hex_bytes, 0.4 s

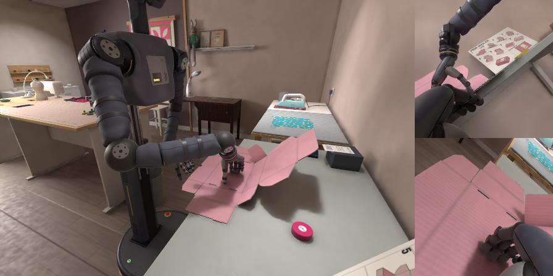R 86 440 679, 0 100 0, 43 0 90, 71, tips 16 2 124, 21 91 125, 4 85 124, -12 90 122, -28 92 108. L -122 511 795, 41 71 -58, -40 71 58, 96, tips 15 12 123, 21 -106 124, 4 -106 125, -12 -107 121, -28 -105 102. Base. Camera 1316, 0 37 93, 100 1 0

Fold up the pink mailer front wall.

80080080080080080045B80080080080080080080080080080080080080080080077882D971800800800000800800800800800800800800800800800800800800800800800800
